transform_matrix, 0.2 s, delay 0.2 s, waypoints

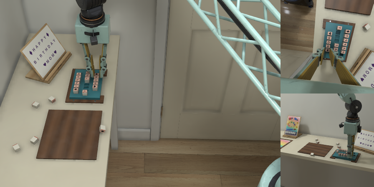R 591 -714 43, 1 0 -100, 100 0 1, 24. Base. Camera 406 424 1035, 1 -71 -70, -100 -2 1
matrix: 0.003 1.000 0.006 0.591 1.000 -0.003 0.003 -0.714 0.003 0.006 -1.000 0.043; gripper: 0.024
base: 0.000 0.000 0.000

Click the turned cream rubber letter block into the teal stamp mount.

matrix: 0.002 1.000 0.001 0.591 1.000 -0.002 0.000 -0.714 0.000 0.001 -1.000 0.042; gripper: 0.025
base: -0.001 0.000 0.000
